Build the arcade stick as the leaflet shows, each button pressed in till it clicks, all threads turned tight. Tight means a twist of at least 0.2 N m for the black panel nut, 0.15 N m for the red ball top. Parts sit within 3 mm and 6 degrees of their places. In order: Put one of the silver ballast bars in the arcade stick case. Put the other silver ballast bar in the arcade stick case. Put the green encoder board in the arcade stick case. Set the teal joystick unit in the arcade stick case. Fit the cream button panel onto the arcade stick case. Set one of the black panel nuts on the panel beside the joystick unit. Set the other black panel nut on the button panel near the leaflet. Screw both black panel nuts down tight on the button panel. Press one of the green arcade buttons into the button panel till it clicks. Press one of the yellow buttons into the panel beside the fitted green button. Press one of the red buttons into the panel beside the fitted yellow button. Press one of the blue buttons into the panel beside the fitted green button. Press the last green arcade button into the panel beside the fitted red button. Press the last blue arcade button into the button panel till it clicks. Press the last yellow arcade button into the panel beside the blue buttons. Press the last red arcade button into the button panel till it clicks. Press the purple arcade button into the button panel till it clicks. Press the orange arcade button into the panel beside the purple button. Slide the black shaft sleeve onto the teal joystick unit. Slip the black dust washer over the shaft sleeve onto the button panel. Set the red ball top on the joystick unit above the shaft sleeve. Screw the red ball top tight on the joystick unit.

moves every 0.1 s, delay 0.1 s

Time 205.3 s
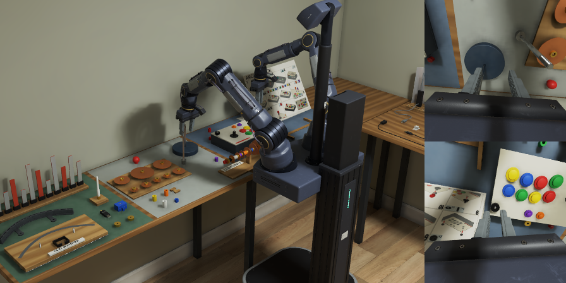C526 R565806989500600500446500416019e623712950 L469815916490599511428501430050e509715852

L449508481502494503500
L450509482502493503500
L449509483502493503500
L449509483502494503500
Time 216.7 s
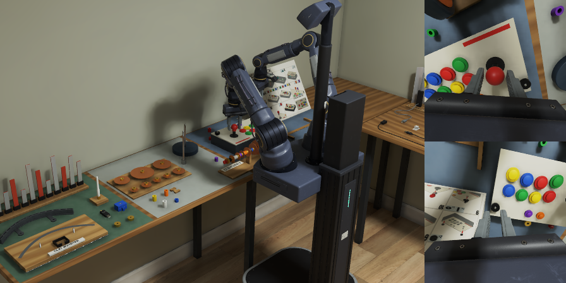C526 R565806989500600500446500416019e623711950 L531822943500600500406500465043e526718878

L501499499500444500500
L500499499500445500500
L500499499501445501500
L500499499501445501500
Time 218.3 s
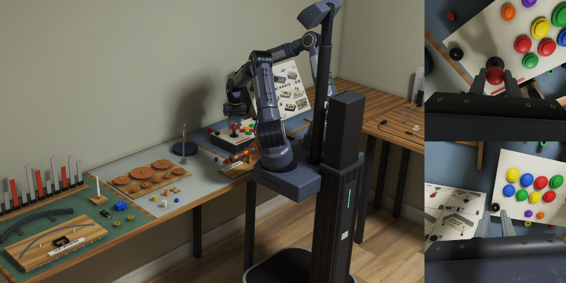C526 R565806989500600500446500416019e623711950 L531821943500600500599500511033e555714886

hold
hold
L500500499500523500500
L500500499500545500500
L500500498500552500500
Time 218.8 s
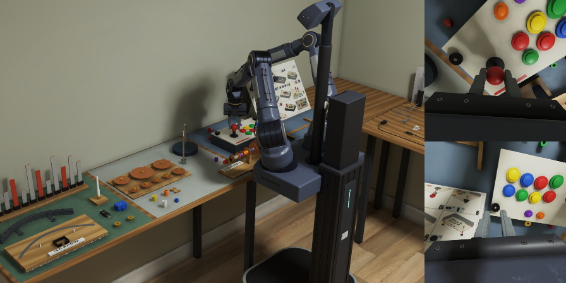C526 R565806989500600500446500416019e623711950 L531822943500600499599500487033e554714886

L500500498500552500500
L500500498500553500500
L500500499500552499500
L500500499499553499500
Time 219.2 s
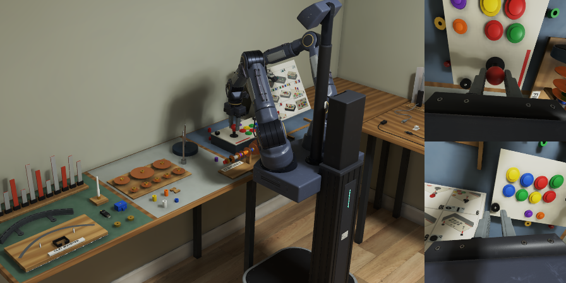C526 R565806989500600500446500416019e623711950 L531822943499600500561500421033e546714883

L500500499500552500500
L500500498500553500500
L501500498499553499500
L501500499499553500500
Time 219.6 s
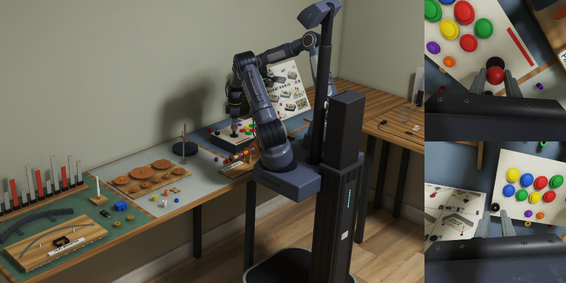C526 R565806989500600500446500416019e623711950 L531822943499600500486500401033e538714881

L500500498500553500500
L500500498500554499500
L500500498499553500500
L501499499499553500500
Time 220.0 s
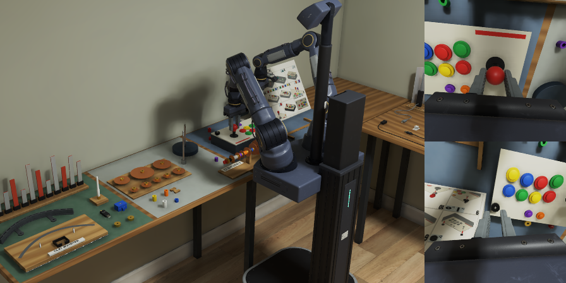C526 R565806989500600500446500416019e623711950 L531822943500600500420500441033e531716879

L500499499499553500500
L500500499500553500500
L500500498500553500500e481511496
L500499498500553500500
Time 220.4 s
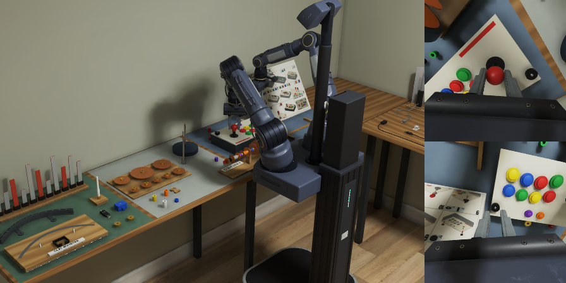C526 R565806989500600500446500416019e623711950 L531822943500600500401500516033e524719878

L500499499500552500500
L500500499500553500500
L501499499499553500500
L501499499500552500500
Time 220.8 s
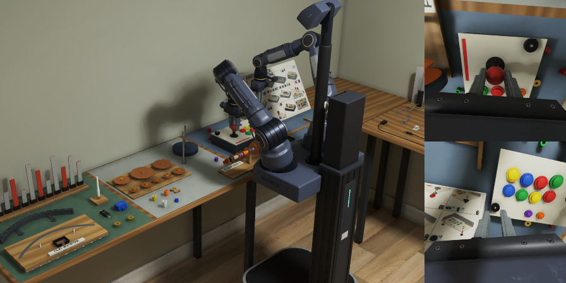C526 R565806989500600500446500416019e623711950 L531822943499600500443500582033e517724876

L501499499500553500500
L500499499500553499500
L500499499499553499500
L500499499500552500500
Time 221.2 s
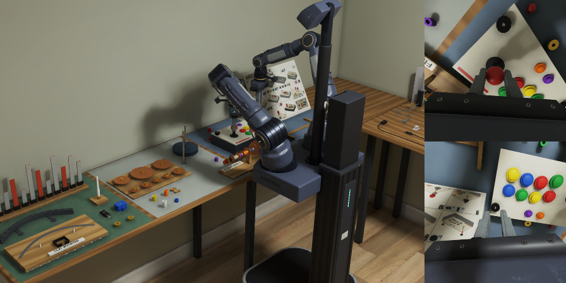C526 R565806989500600500446500416019e623711950 L531822943500600500517500599033e512728875

L501499498500554500500e487514498
L501499498500553500500
L500499499500553500500
L500499499499553500500
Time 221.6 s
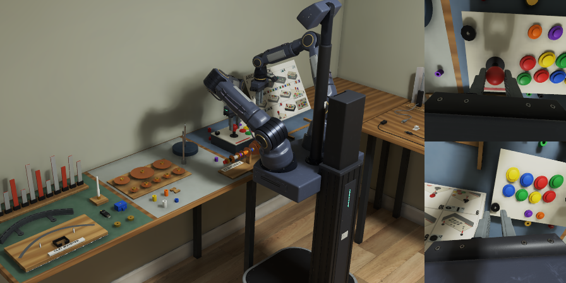C526 R565806989500600500446500416019e623711950 L531822943499600500583501556033e507733874

L500499499499549500510
L500499499500537499509
L500499498500523500500
L500499499500511500500
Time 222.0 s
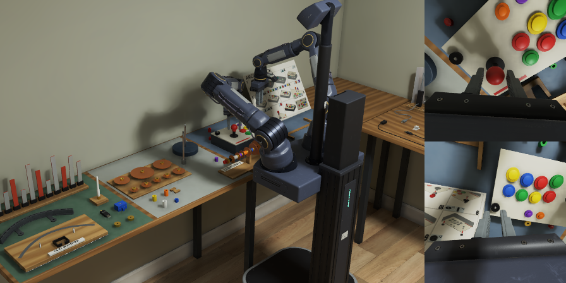C526 R565806989500600500446500416019e623711950 L531822943500600500600500496043e504737874

L501500499
hold
hold
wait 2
L500499499500478500500
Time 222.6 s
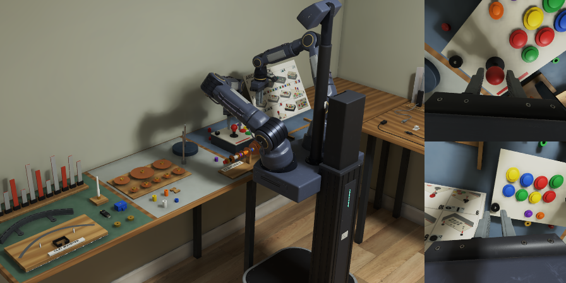C526 R565806989500600500446500416019e623711950 L531822943500600500599500489042e504737874

L500499499500455500500e505494501
L500499499500446501500
L501499499500447501500
L501499499501447500500
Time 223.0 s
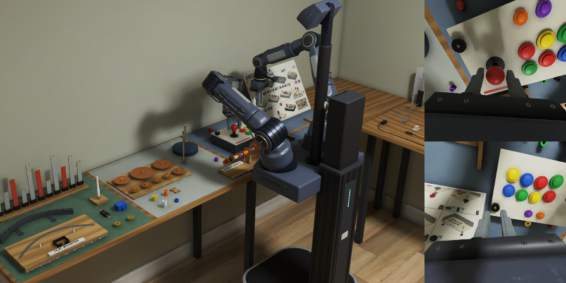C526 R565806989500600500446500416019e623712950 L531822943500600499591501540042e506735874

L500499499501447500500
L500499499500448500500e508492503
L500499500500448500500
L500500499500447500500
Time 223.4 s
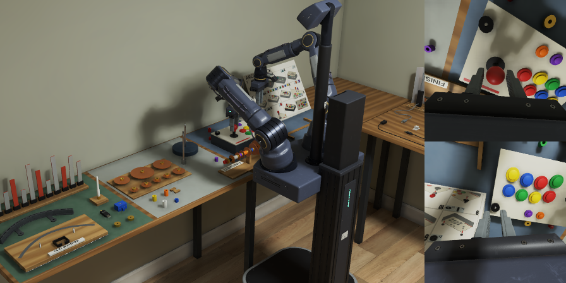C526 R565806989500600500446500416019e623711950 L531822943500600500535500594042e510730875

L501499499500447501500
L501499499500447501500
L500499499500447500500
L500499498500448500500
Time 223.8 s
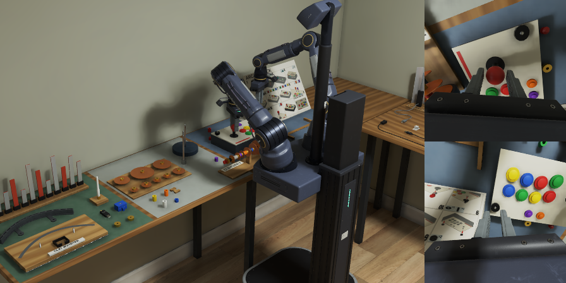C526 R565806989500600500446500416019e623711950 L531822943499600500457500590042e516725876

L500499499500448500500e510494503
L501499499500448500500
L500500499500447500500
L501499499501447501500
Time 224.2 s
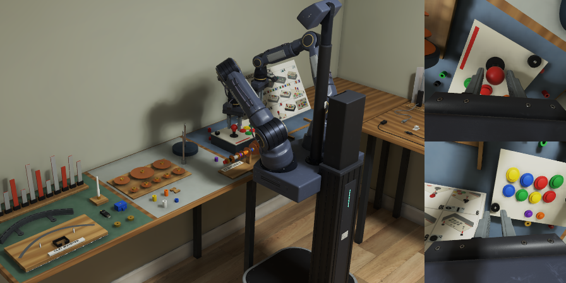C526 R565806989500600500446500416019e623711950 L531822943500600499406500533042e521721877

L500499499500446501500
L500499499500448500500
L500500499501447500500
L501499498501448500500
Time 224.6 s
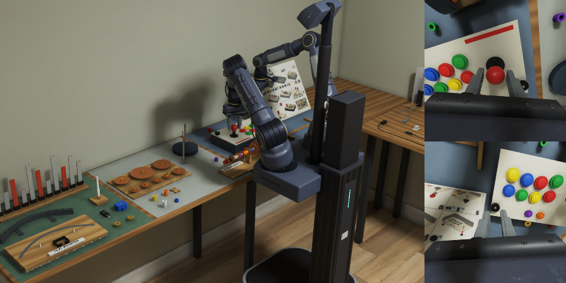C526 R565806989500600500446500416019e623711950 L531822943500600499411499455042e528718879

L500499498500448500500
L500499499500447500500
L500499500500447500500e514498505
L500499499500447500500
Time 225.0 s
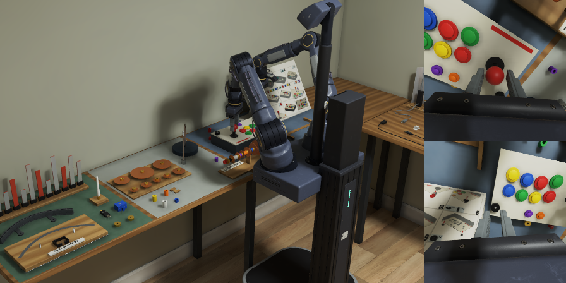C526 R565806989500600500446500416019e623711950 L531822943500600500469500405042e536715881

L500500498500448501500
L501500498500448501500
L501499499501447500500
L500499499501446500500
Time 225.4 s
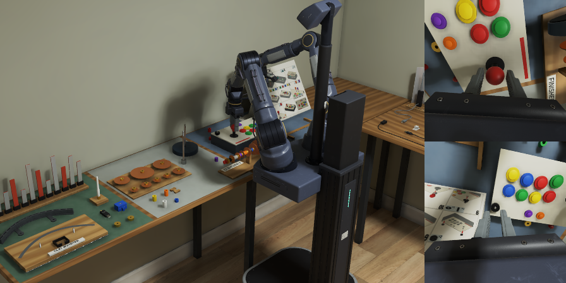C526 R565806989500600500446500416019e623711950 L531822943500600499546500411042e543714883

L500499499500447500500
L500499499500447500500
L500500499500451501487
L500500498500463501500
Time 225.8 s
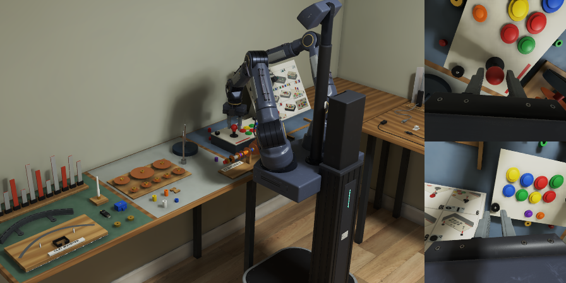C526 R565806989500600500446500416019e623711950 L531821943500600500596500472042e552714885

L500498499500478500500
L500499499500490500500
hold
L500499498
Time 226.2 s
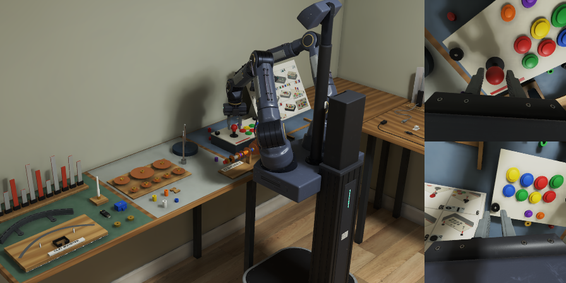C526 R565806989500600500446500416019e623711950 L531821943500600499599500511036e557715887

hold
hold
hold
hold
L500499499500522500500
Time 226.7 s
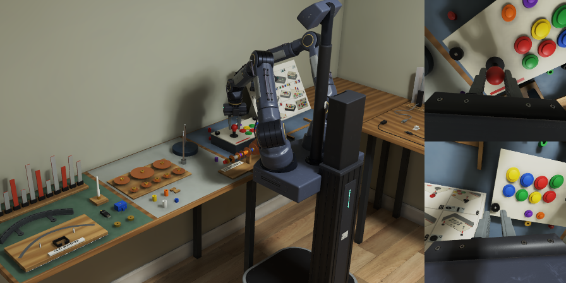C526 R565806989500600500446500416019e623711950 L531821943500600500599500511033e557714886

L500499499500544500500
L500499498500553499500
L500499498500552499500
L500499499500553500500
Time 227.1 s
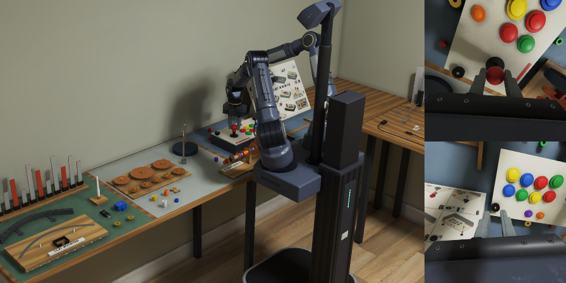C526 R565806989500600500446500416019e623711950 L531821943500600500587500451033e551714885

L500499499500552500500
L500499499500552500500
L500499499500553500500
L500499499500552500500
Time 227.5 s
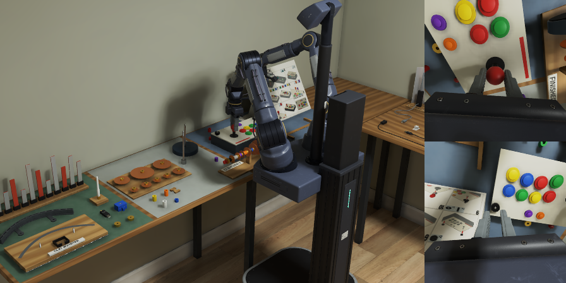C526 R565806989500600500446500416019e623711950 L531822943499600500526500403033e543714882

L500499499499554500500
L500499499499553499500
L500499498500552499500
L500499498500553500500
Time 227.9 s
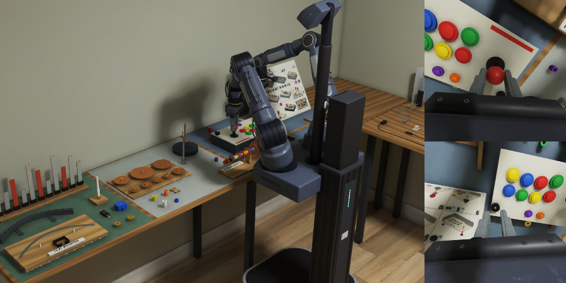C526 R565806989500600500446500416019e623711950 L531822943500600499449499414033e535715881

L501499498500553500500
L500499499499552500500
L500499499499552500500
L500499499500554500500e480510496
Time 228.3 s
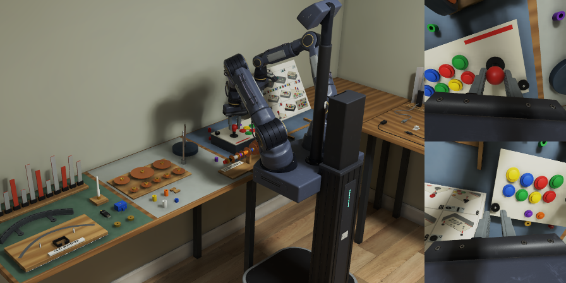C526 R565806989500600500446500416019e623711950 L531822943499600500403499476033e528717879

L500499498500553500500
L500499498500553499500
L500499499499553500500
L501499499499552500500
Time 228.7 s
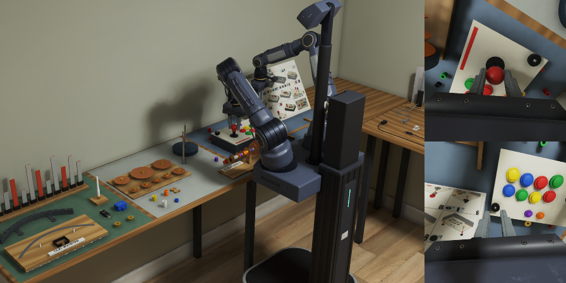C526 R565806989500600500446500416019e623711950 L531821943500600500415500553033e521721877

L501499499500553500500
L501499498500554499500
L500499498500553499500
L501499499500552499500
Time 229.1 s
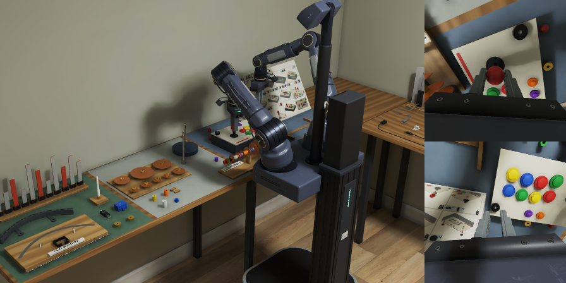C526 R565806989500600500446500416019e623711950 L531821943499600500478500598033e515725876

L501499499500554500500
L501499499500554500500
L500499498500552500500e487514498
L500499498499554499500
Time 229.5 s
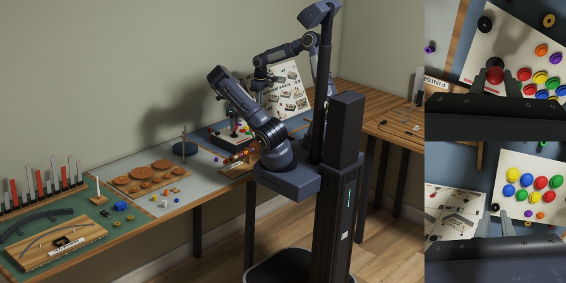C526 R565806989500600500446500416019e623711950 L531821943499600500563500578033e509731874

L500499499499553499500
L500499499500553500500
L501499499500549500510
L500499499500537500509
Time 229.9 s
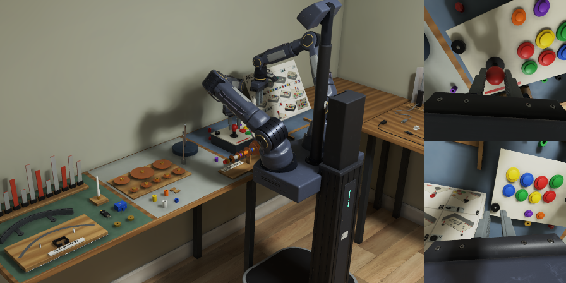C526 R565806989500600500446500416019e623711950 L531822943500600500598500520033e506735874

L500499499500523500500
L500499498500511500500
hold
hold
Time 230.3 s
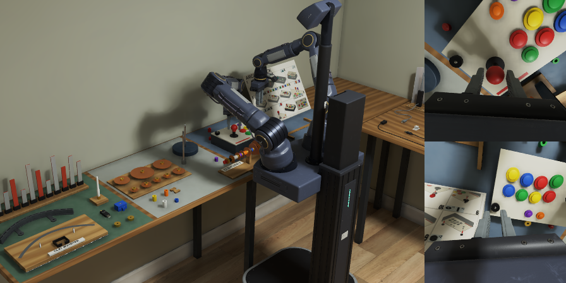C526 R565806989500600500446500416019e623711950 L531821943500600500599500489042e504737874

hold
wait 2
L501499499500478500500
L501499499500456500500e505494502
L501499499500447500500
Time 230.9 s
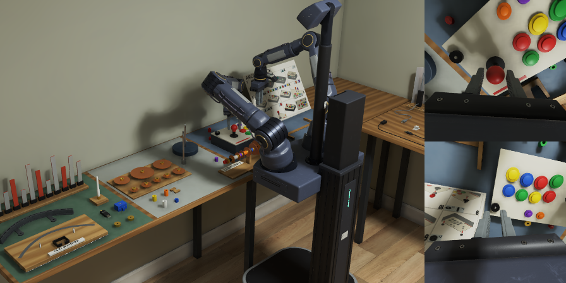C526 R565806989500600500446500416019e623711950 L531821943500600500599500512042e505736874

L500500499500447500500
L500499499501446501500
L500499499500447501500
L501499499500448500500
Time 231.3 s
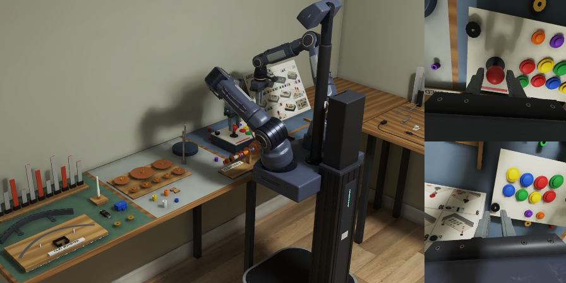C526 R565806989500600500446500416019e623711950 L531822943499600500561501579042e509731874

L500499499501447500500e508493502
L500499499500448500500
L500499499500448500500
L501499499500447500500
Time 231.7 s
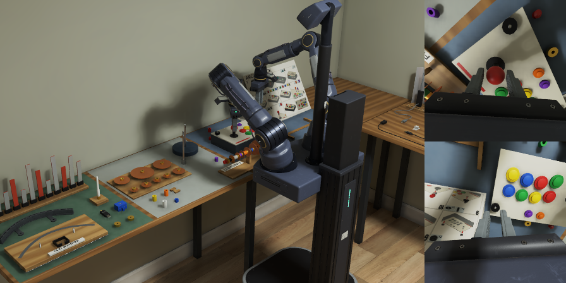C526 R565806989500600500446500416019e623711950 L531821943500600500487500599042e513727875

L501500498500446500500
L500499499500446501500
L500499499500447501500
L500499499500447500500
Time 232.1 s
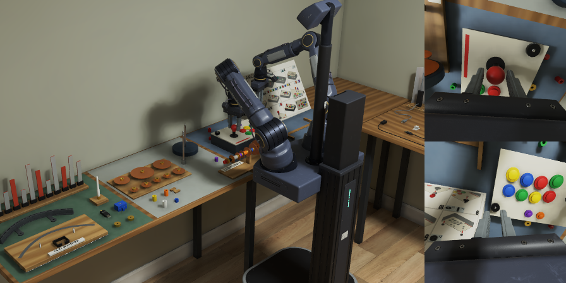C526 R565806989500600500446500416019e623711950 L531821943499600500420500560042e519722877

L500499499501447500500
L500499499501447500500
L501499499500446500500e512495504
L500499499500446500500
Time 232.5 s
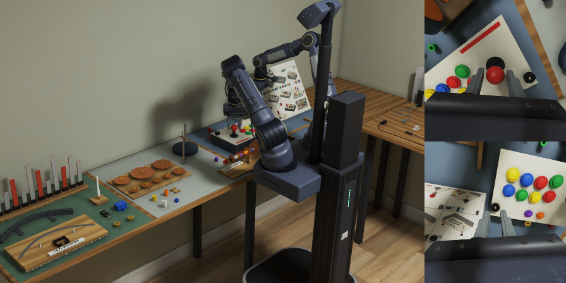C526 R565806989500600500446500416019e623711950 L531821943500600500401500484042e525719878

L500500499500447500500
L500499499500448500500
L500499499500447500500
L500499499500447501500
